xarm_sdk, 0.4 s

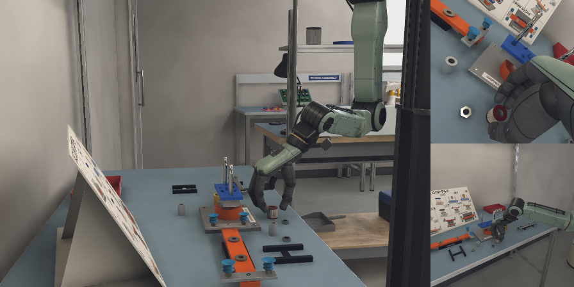R 369 280 37, 0 0 -100, 98 22 0, 33, tips 19 30 148, 31 81 150, 8 83 150, -14 48 80. Base. Camera 425 1383 389, 9 -98 -17, -100 -9 -1
arm.set_servo_cartesian([368.5, 280.0, 36.8, -179.8, 0.0, 102.5])
arm.set_gripper_position(242)
arm.move_thumb(19.2, 30.0, 148.4)
arm.move_index(30.8, 81.3, 149.9)
arm.move_middle(8.1, 82.5, 149.5)
arm.move_ring(-13.6, 48.2, 80.1)
base.move(0.0, 0.0, 0.0)

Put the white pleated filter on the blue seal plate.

arm.set_servo_cartesian([368.7, 280.2, 28.7, -180.0, -0.1, 102.5])
arm.set_gripper_position(160)
arm.move_thumb(19.3, 35.2, 148.4)
arm.move_index(30.8, 73.2, 150.0)
arm.move_middle(8.1, 76.2, 149.6)
arm.move_ring(-13.6, 48.2, 80.2)
